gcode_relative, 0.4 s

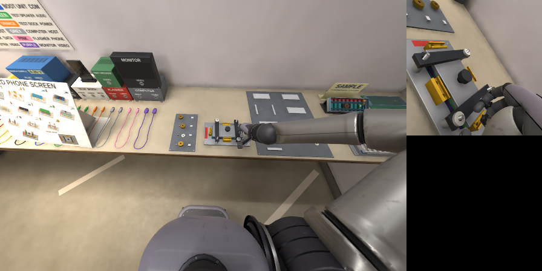R 455 -161 57, 0 0 -100, 97 24 0, 17, tips 14 19 91, 14 60 92, 5 36 62, -8 34 56. Base. Head 2 58. Camera 120 1 598, 53 2 -85, 4 -100 0

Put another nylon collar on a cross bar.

G91 G1 X1.2 Y-79.4 Z0.8 A0.0 B-0.1 C-13.6 S17.0
